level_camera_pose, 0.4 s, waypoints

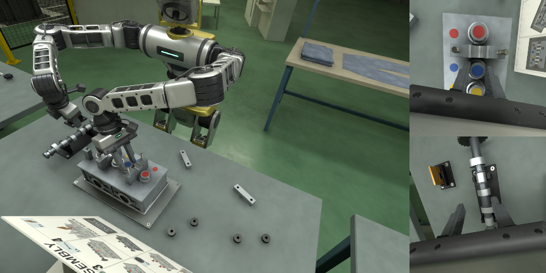R -461 561 648, -9 94 34, 87 24 -43, 49. L -196 543 442, 27 94 -21, -60 0 -80, 28. Base. Camera 681, 6 68 73, 100 -9 0
R385640412491594534587524457049 L451636361527594479440500420028 B500500500

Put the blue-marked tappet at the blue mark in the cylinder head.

L451638360527594479440500420000
